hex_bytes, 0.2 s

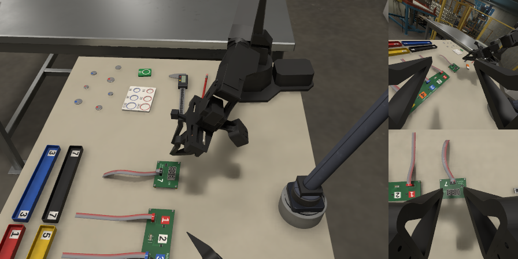R -50 623 537, -53 85 3, 7 1 100, 32. L -37 527 241, -41 12 90, 82 -38 43, 66. Camera 731, -1 72 69, 100 1 0

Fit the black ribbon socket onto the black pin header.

8088077CD7FC7F980684E800800800800800800000
